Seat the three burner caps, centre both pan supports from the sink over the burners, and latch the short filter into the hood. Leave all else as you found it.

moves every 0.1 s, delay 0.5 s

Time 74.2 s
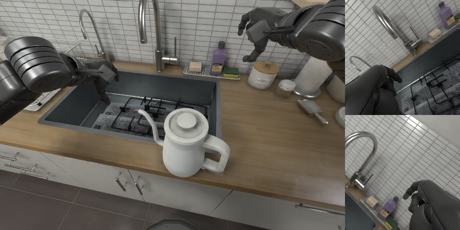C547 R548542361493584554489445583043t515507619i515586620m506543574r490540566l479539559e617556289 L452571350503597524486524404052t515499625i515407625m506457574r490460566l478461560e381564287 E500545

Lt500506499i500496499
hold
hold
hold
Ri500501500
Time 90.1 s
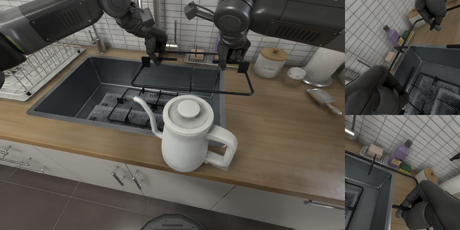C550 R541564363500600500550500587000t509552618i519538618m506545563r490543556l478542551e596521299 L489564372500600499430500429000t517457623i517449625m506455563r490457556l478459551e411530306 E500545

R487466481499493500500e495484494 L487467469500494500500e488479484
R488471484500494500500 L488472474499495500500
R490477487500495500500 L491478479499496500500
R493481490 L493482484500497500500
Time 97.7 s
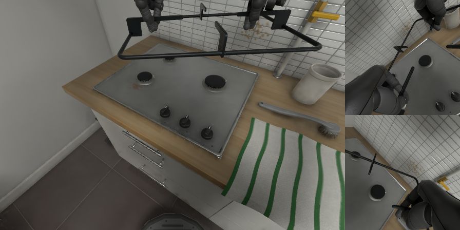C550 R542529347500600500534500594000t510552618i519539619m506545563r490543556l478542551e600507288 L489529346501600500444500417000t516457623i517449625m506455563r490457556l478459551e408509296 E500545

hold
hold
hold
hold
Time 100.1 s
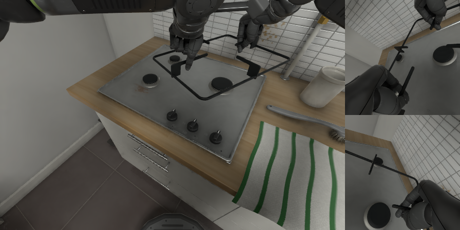C550 R556559379493600501476497597000t510552618i519539619m506545563r490543556l478542551e609532293 L512557350493600501498501400000t516457623i517450625m506455563r490457556l478459551e437506304 E500545

R503530517501492501500 L515532510502493501500e529540502
R501523512501494501500 L511525507501495500500e521539502
R500517508501496501500 L507518506501497500500e517532501
R499508504 L504508503501498500500e511514498
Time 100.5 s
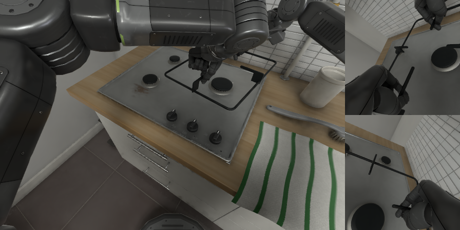C550 R560574393490599500452495588000t510552618i519539619m506545563r490543556l478542551e603541300 L525571353490599500523503403000t516457623i517450625m506455563r490457556l478459551e458519309 E500545

R498501499500499500500 L501502500e506506499
hold
hold
hold
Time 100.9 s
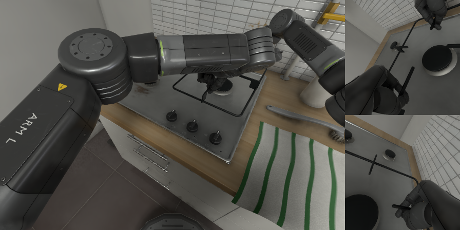C550 R562587400489599500443493582000t510552618i519539619m506545563r490543556l478542551e593549306 L532584357489599500534504406000t516457623i517449625m506455563r490457556l478459551e469534310 E500545

R497497498
R497498498 L499499499
R498503498501499501500 L501504499501500501500
R498509498501498502500 L502510498501499502500
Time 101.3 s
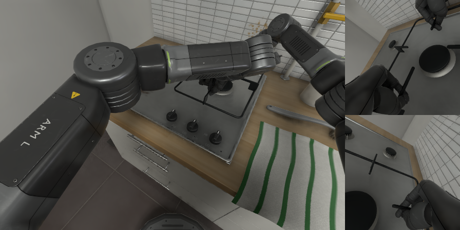C550 R563591402488599501441493581000t510552618i519539619m506545563r490543556l478542551e591550307 L533588358489599500537505407000t516457623i517450625m506455563r490457556l478459551e472538310 E500545

R499512498501498502500 L503513498502499503500
R498510498501498502500 L502512498502499502500
R497508498501499501500 L500511498e505514499
R497505498 L499509499e502515500
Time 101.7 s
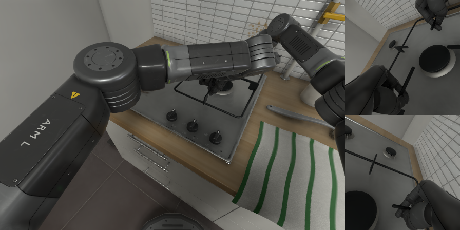C550 R563591403488599501441493581000t510552618i519539619m506545563r490543556l478542551e591550307 L533588358489599501537505407000t516457623i517449625m506455563r490457556l478459551e472538310 E500545

R497504497501499500500 L499508499
R498505497 L499507499501500500500
R498502497501500500500 L499504498
hold
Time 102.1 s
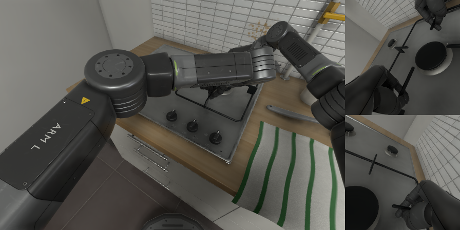C550 R563597403486599502440490579000t510552618i519539619m506545563r490543556l478542551e590554307 L535593358485599503538508408000t516457623i517449625m506455563r490457556l478459551e475541309 E500545

Li510542470
hold
hold
R498501498t511517491i502490494 L499500500t502479490i505524488
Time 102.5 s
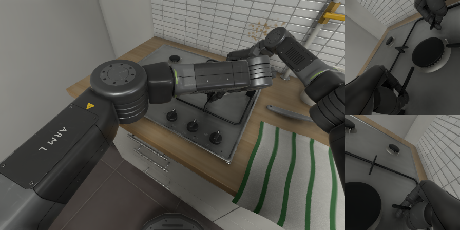C550 R563599403486599503439489579000t510552618i519539619m506545563r490543556l478542551e591556307 L535597358485599503538508408000t516457623i517450625m506455563r490457556l478459551e475546309 E500545

Rt499500500i500499500 Lt500501500i500501500
R498499498t500499500i500501500 Lt500501500i500499500
R498498498t501499500i500501500 Lt500501500i500499500
R499497498t503499500i500502500 Lt500501500i500500499
R500496498t503498500i500503500 L500498498t500501499i500497499
Rt505485504i497518504m500499504r500498504l500499503 Lt500508500i499488499m500501504r500502504l500500502
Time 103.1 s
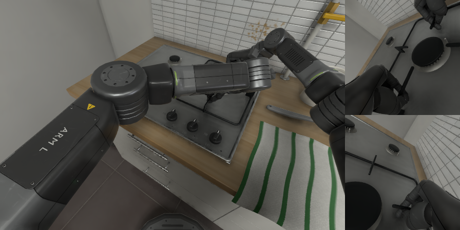C550 R563600404486599505440488579000t509552618i519539619m506545563r490543556l478542551e592556307 L535598359486599504538509408000t516457623i517448625m506455563r490457556l478459551e475546310 E500545

R499496498t506481505i496528505m500498507r500499505 L499497498t499512501i498479499m500502507l500501503
Rt506480506i495531506m500499509r500498507l501498506 Li498487500m500502507r500502507l501502506
R499496498t506486504i497518504 L498496499t499507501i499495500m500502505r500500504
R499491498t502492502i499504501m500501504r500499504l500500503 L499491499i500502500m500501503r500500504l500500503
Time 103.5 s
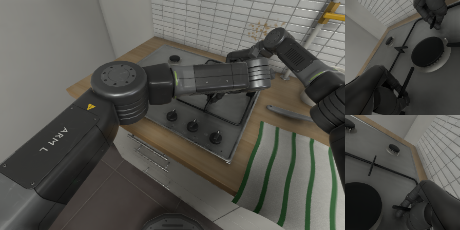C550 R562599403486599504439488579000t507550618i519540619m506545563r490543556l478542551e591556306 L535598359485599503538509408000t516461624i516448626m506455563r490457556l478459551e475546309 E500545

R499485498t502494501i500498501m500500502r500499503l500500502 L499483499t500502500m500500502r500500502l500500502
R499478498t501497500m500500502r500500502l500500502 L499476499m500500502r500500502l500500502
R499474498 L498473499m500499502r500500502
R498467499r500500501 L498466499
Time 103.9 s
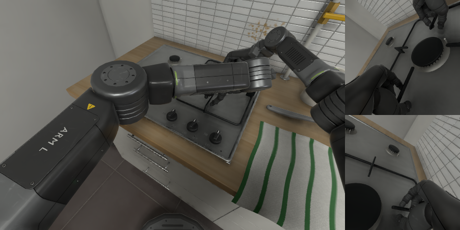C550 R562599403486599504439488579008t513533623i515567624m506543571r490541562l479540556e592555307 L535598358485599504538509408012t515471624i515431625m506457569r490459561l479460555e475546309 E500545

R498462498e495478504 L498460499r500501501l500500501
R497456495 L495454498m500499501r500501501
R498455491500501500500 L490455496501502499500m500499501e489468498
R496465483502504500500 L480466495502504499500e473470503
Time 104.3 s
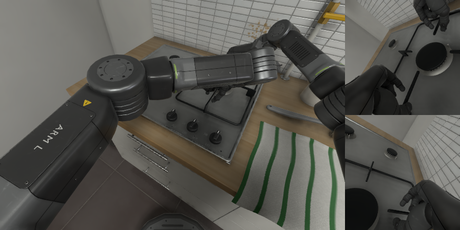C550 R563592403486599504440488579015t515526624i515568626m506543574r490540566l478539559e592553306 L535591358485599504538509408013t515473624i515432625m507458572r490459564l478460558e475543309 E500545

R493479475503506500500 L470481493503505499500e461479508
R492487471503507500500 L466490492503506499500
R490486465504509500500 L460490491504508499500
R488485457505511500500 L453489489504509499500
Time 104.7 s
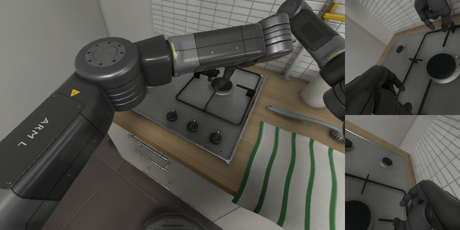C550 R562577402486599504440488579015t515526624i515568626m506543574r490540566l478539559e592545307 L534574358486599504538509408014t515474624i515432625m507457573r490460566l478460559e475535308 E500545

R487483451506511501500 L446487488504510499500
R486482448506511501500 L443486487505510499500e431493494
R485483449505512501500e523490470 L443487487505511499500
R485483449505513501500 L443487487505511499500
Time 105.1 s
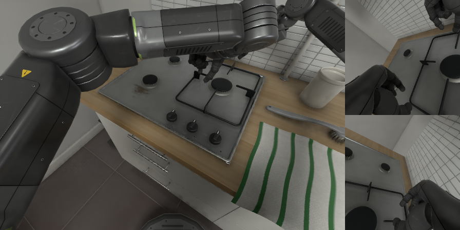C549 R560569393486599509447485583015t515526624i515568626m506543574r490540566l478539559e604542299 L522567356488599510530513406014t515474624i515433625m507457574r490460566l478460559e460526311 E500545

R486482450505512501500 L443487488505511498500
R487484451505511500500 L443487488505510498500
R488485455504511500500 L443487487505510499500
R489487462503509500500 L445487487505510499500
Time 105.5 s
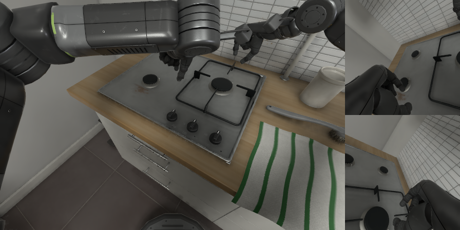C549 R556563376488597519459478589015t515526624i515568626m506543574r490540566l478539559e618540285 L504563353491598517519519404014t515474624i515433625m507457574r490460566l478460559e433524312 E500545

R492489470502507500500 L449489489504510499500
R493491477502506500500 L455490491504509499500
R495495486 L465492492503507499500
R498498494 L474494494502505499500
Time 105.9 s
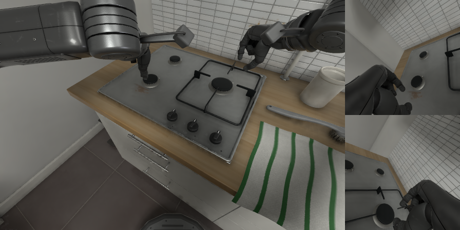C549 R551555354492595530477469592015t515526624i515568626m506543574r490540566l478539559e625536276 L478557347497596527502527404014t515474624i515433625m507457574r490460566l478460559e404525302 E500545

L484496496
L494498498501501500500
hold
L501499500500500500500
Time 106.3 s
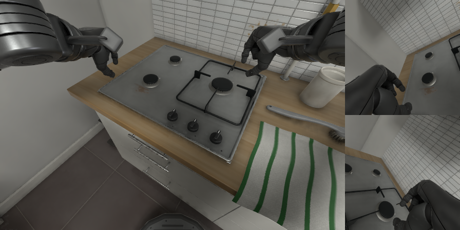C549 R548551344494594535486465593015t515526624i515568626m506543574r490540566l478539559e626534274 L460553344502594533491533406014t515474624i515433625m507457574r490460566l478460559e382532285 E500545

hold
hold
hold
R499500499 L499500500
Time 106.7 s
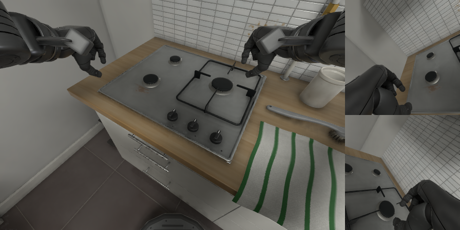C549 R548551342495594535487465593015t515526624i515568626m506543574r490540566l478539559e626534274 L453551342505594535487535407014t515474624i515433625m507457574r490460566l478460559e375535277 E500545

R499501499
hold
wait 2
B499498498
B495491492
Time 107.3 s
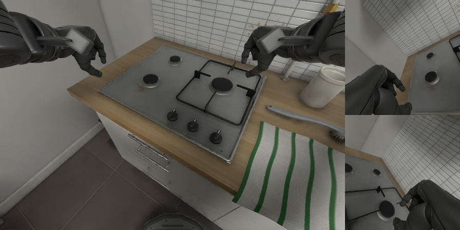C549 R548551342495594534487465593015t515526624i515568626m506543574r490540566l478539559e626534274 L453551343505594535487535407014t515474624i515433625m507457574r490460566l478460559e375535277 E500545

L501499499 B489480484
B483470476
B478461468
B473453462
B469447456
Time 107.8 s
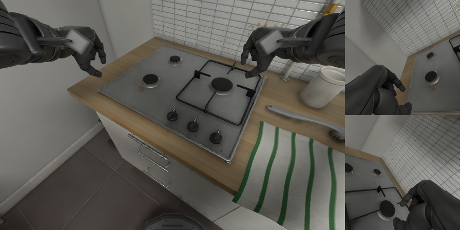C549 R548552342495594534487465593015t515526624i515568626m506543574r490540566l478539559e626534274 L453552343505594535487535407014t515474624i515433625m507457574r490460566l478460559e375535276 E500545

B466443453
B466442451
B465440450
B466442451
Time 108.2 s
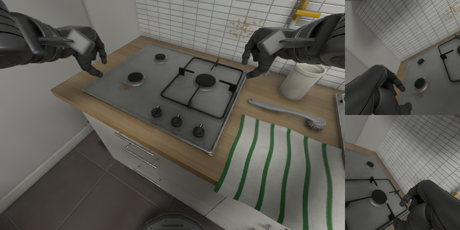C550 R549552342495594534487465593015t515526624i515568626m506543574r490540566l478539559e627534273 L454551342505594535487535407014t515474624i515433625m507457574r490460566l478460559e376535276 E500545

B469446456
B472451460
B476459466
B481467472
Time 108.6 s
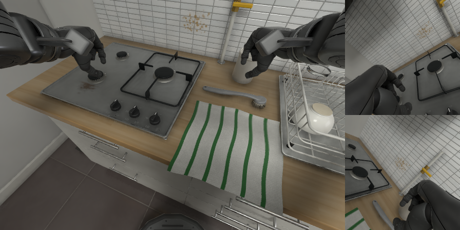C549 R548552342495594534487465593015t515526624i515568626m506543574r490540566l478539559e626534274 L453551343505594535487535407014t515474624i515433625m507457574r490460566l478460559e375535276 E500545

R496498500 B487477481
B493487490
B498494495
B502491493
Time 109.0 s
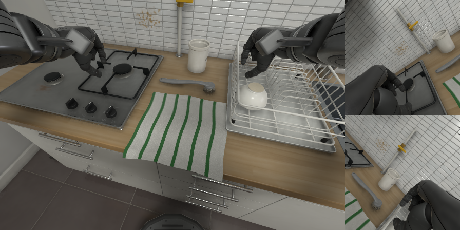C549 R547552343494594534487465593015t515526624i515568626m506543574r490540566l478539559e624534275 L452551343504594535487535407014t515474624i515433625m507457574r490460566l478460559e374535277 E500545

B503480485
B504468476
B505458468
B506449462
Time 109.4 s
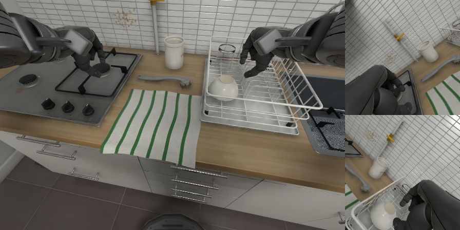C549 R547551343494594535487465593015t515526624i515568626m506543574r490540566l478539559e624534276 L452551343504594535487535407014t515474624i515433625m507457574r490460566l478460559e373535277 E500545

B506442457
B506437453
B506435451
B507435451
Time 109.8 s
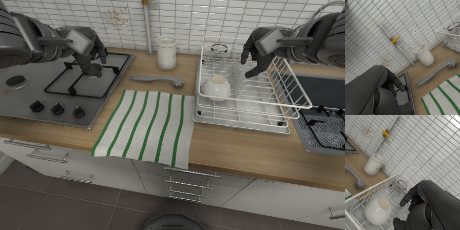C549 R548551342496594534487465593015t515526624i515568626m506543574r490540566l478539559e628534274 L453552343505594535487535407014t515474624i515433625m507457574r490460566l478460559e377535277 E500545

B507436452
B506439454
B506444458
B505451463
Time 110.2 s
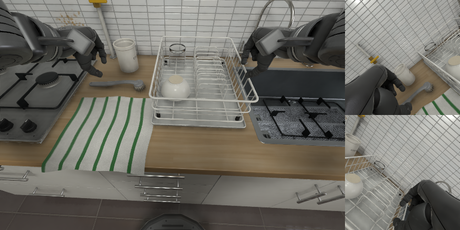C549 R548552342495594534487465593015t515526624i515568626m506543574r490540566l478539559e626534274 L453552343505594535487535407014t515474624i515433625m507457574r490460566l478460559e375535276 E500545

B505459469
B504471478
B503481485
B501492494
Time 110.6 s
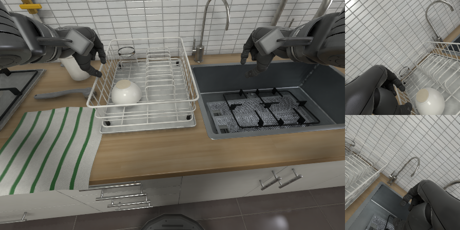C550 R547552342495594534487465593015t515526624i515568626m506543574r490540566l478539559e625534274 L453552343505594534487535407014t515474624i515433625m507457574r490460566l478460559e374535276 E500545

hold
hold
hold
hold
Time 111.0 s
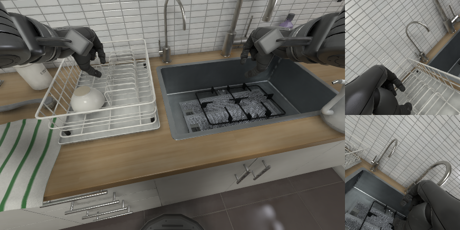C549 R547552342494594534487465593015t515526624i515568626m506543574r490540566l478539559e624534275 L452551343504594535487535407014t515474624i515433625m507457574r490460566l478460559e373535276 E500545

hold
hold
hold
hold
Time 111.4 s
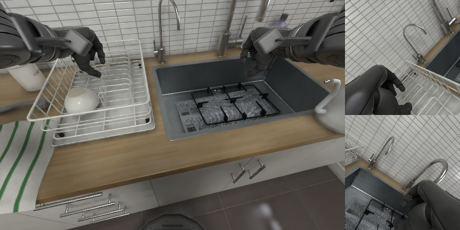C549 R547551342495594534487465593015t515526624i515568626m506543574r490540566l478539559e625534275 L452552343505594535487535407014t515474624i515433625m507457574r490460566l478460559e374535276 E500545

Rt500499501i500502500m500500501
Rt500491502i500511502m499501512r500499505l500499501
Rt500478502i501522502m498510532r499501525l502496513
Rt500468499i505531499m497538547r497527550l499509538
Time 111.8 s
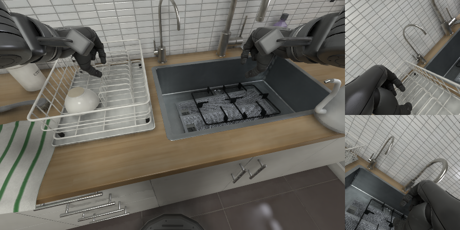C549 R548551342495594534487465593015t515526624i515568626m506543574r490540566l478539559e625534275 L453551343505594535487535407014t515474624i515433625m507457574r490460566l478460559e375535276 E500545

Rt500470497i504525497m498560538r497561549l495542547
Ri505517497m499553520r498561530l491566530
Rm501527503r500537507l494553508
Rm501510499r501515498l499528495
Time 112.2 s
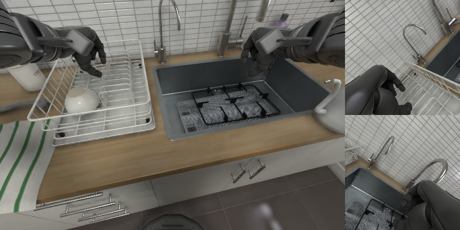C549 R548551342495594534487465593018t515524625i515571626m506543577r490540567l478539559e626534275 L453552343505594535487535407014t515474624i515433625m507457574r490460566l478460559e375535277 E500545

Rr500508499l500510495
hold
Rl500503499
hold
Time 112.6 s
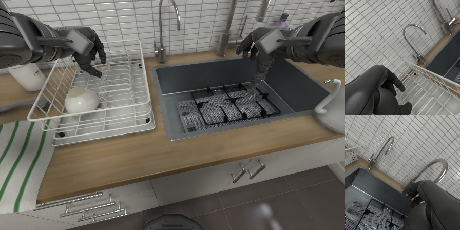C549 R548551342495594534487465593095t515490624i519603625m503596626r487589623l474574609e625534275 L453552343505594535487535407014t515474624i515433625m507457574r490460566l478460559e375535277 E500545

hold
R500500500t500501500i500499500m500498500
R502505504499500499500t500506501i500494500m500493500r500494500l500496502
R503512510497500498500t500511501i500489500m500487500r500488500l500492504
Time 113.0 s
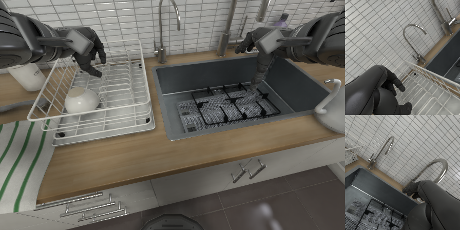C549 R548551342495594534487465593096t515487623i521604625m504606625r487606622l472603603e625534275 L453552343505594535487535407014t515474624i515433625m507457574r490460566l478460559e375535277 E500545

R505519517496500497500t500515501m500487500l500490505
R507525524495499496500t500514500i500490499m500487500r500489500l500489503
R509532529493499495500t500513500i500488500m500488500r500489500l500489502
R510537533492499495500t500514500i500487500m500488500r500489500l500489501
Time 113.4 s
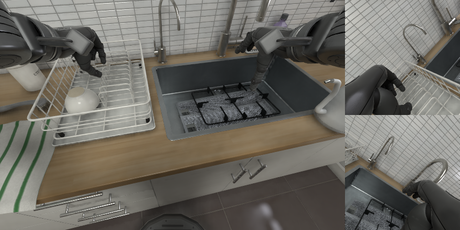C549 R548551343495594534487465593096t515488623i521603625m504605625r487607622l473603603e625534275 L453552343505594535487535407014t515474624i515433625m507457574r490460566l478460559e375535277 E500545

R511541536492499494500t500514500i500487500m500488500r500489500l500488500
R511540536493499494500t500512500i500488500m500488500r500488500l500488500e487506518
R511541536492500494500t500510500i500489500m500489500r500488500l500490500e485506520
R511540536492500494500t500508500i500496500m500496500r500488500l500495500
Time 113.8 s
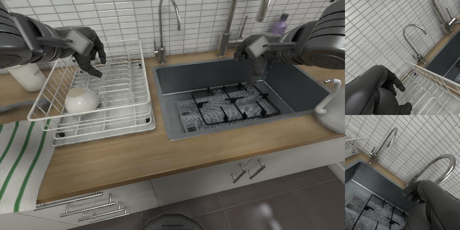C549 R550559349498596529485471595073t515503624i521591625m504591625r487594622l473591608e624536278 L453551343505594535487535407014t515474624i515433625m507457574r490460566l478460559e375535277 E500545

R511542536492499493500t500502500i500496500m500496500r500494500l500497500
R512539536493499493500t500502500m500497500r500495500
R514540534493499494500t500503500m500499500r500498500
R518539533493499495500t501517496i500491498m500496499
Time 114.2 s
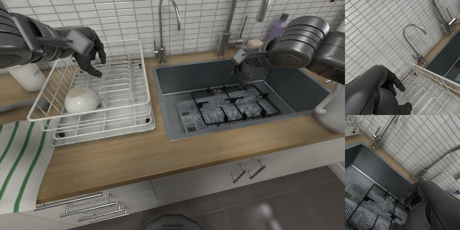C549 R554576363506598517482484597042t515518624i521575625m504576625r487580622l473576609e620540284 L453552343505594535487535407014t515474624i515433625m507457574r490460566l478460559e375535276 E500545

R522537531496500497500t500502500i500499500m499500500
R526537530499500498500t501511497i500493498m500495499e483516512
R529536528t499492502i500504501m500501501e485516509
R531534526
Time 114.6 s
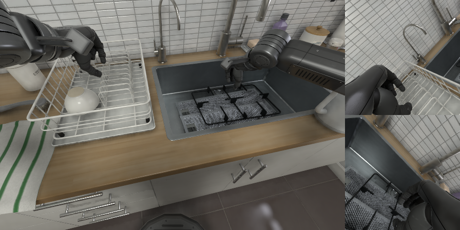C550 R559591376514599506480496598030t515524624i521569625m504570625r487570622l473570609e612544294 L453551343505594535487535407014t515474624i515433625m507457574r490460566l478460559e375535276 E500545

R529529522m500502501
R526525519
R519518515
R514513510
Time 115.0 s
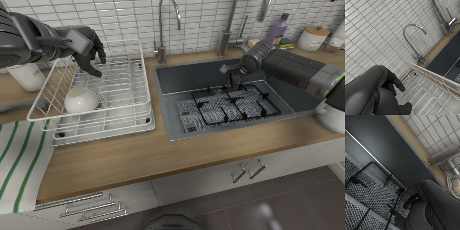C550 R568610391520598498480507598018t515532623i521564625m504567625r487568622l473570609e603551301 L453551343505594535487535407014t515474624i515433625m507457574r490460566l478460559e375535276 E500545

R507505505
hold
hold
hold
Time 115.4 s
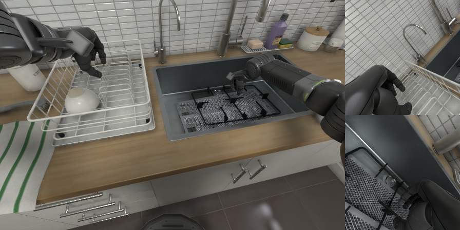C549 R580623401520598498479507598025t514527624i521567625m504567625r487568622l473570609e596559304 L453552343505594535487535407014t515474624i515433625m507457574r490460566l478460559e375535276 E500545

hold
hold
R500498500
hold
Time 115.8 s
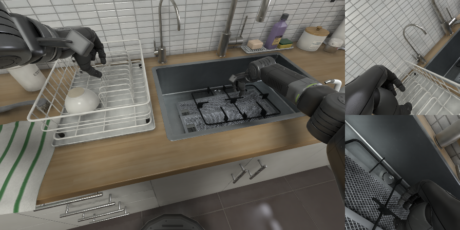C549 R583627404520598498479506598025t514527624i521567625m504567625r487568622l473570609e593562306 L453552343505594535487535407014t515474624i515433625m507457574r490460566l478460559e375535276 E500545

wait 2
R499504498
R498510497500500499500
R497514497500500498500
R498514497
R499513498
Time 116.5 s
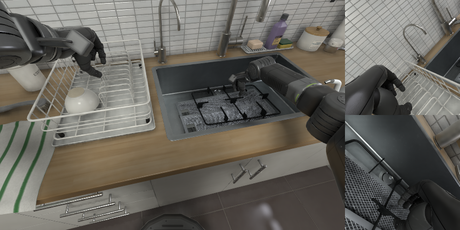C549 R583627404521598498480506598025t514527624i521567625m504567625r487568622l473570609e592562306 L453552343505594535487535407014t515474624i515433625m507457574r490460566l478460559e375535276 E500545

R500511498
R499509499500500500500
R500509498
R500505499
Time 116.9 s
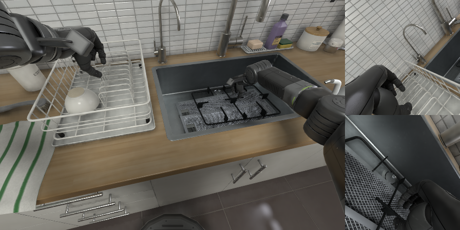C549 R583631404522598498480506598025t514527624i521567625m504567625r487568622l473570609e592563306 L453552343505594535487535407014t515474624i515433625m507457574r490460566l478460559e375535276 E500545

hold
hold
R500499499t501504500i500498500m500497500r500497500l500497500
Rt501506500i500496500m500495500r500494500l500495500
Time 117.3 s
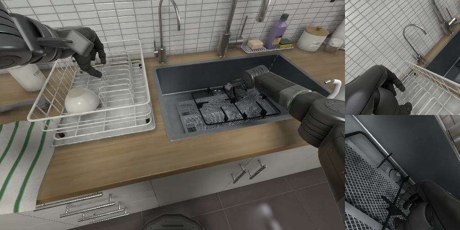C549 R582636403522597498480506598025t514527624i521567625m504567625r487568622l473570609e590566306 L453552343505594535487535407014t515474624i515433625m507457574r490460566l478460559e375535276 E500545

Ri500495500m500495500l500495500
Rt500505500i500495500m500495500r500494500l500495500
Rt500504500i500495500m500495500r500494500l500495500
Rt500504500i500495500m500495500r500494500l500495500
Rt500504500i500495500m500495500r500494500l500495500
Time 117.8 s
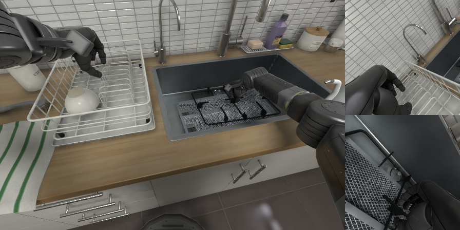C549 R583637403522597498480506598023t515528624i521566625m504566625r487566622l472568609e589567306 L453552343505594535487535407014t515474624i515433625m507457574r490460566l478460559e375535276 E500545

Rt500504500i500495500m500494500r500494500l500495500
Rt500505500i500495500m500494500r500499499l500495500
Rt500505500i500499500m500500499l500495500
Rt500502500i500499500m500498499r500499499l500496500
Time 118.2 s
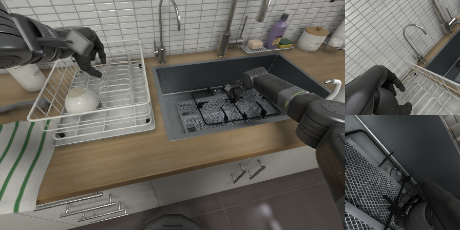C549 R582637403522597498480506598010t515534624i521560625m504560626r487559622l472562609e589567306 L453552343505594535487535407014t515474624i515433625m507457574r490460566l478460559e375535276 E500545

Rt501517493i499490496m500493497l500495500
Rt504532483i499480491m500487494r501496499
Rt506542473i498474486m501484492r501494497
Rt507540474r501493497
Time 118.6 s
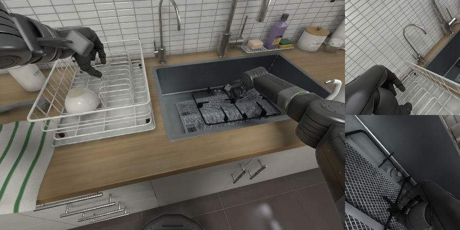C549 R582637403522597498480506598002t515539625i521555626m504555627r487555622l472556609e589567306 L453552343505594535487535407014t515474624i515433625m507457574r490460566l478460559e375535276 E500545

Rt507540474i502474487r501495498l501499500
Rm500485492
R499495499
R499489499
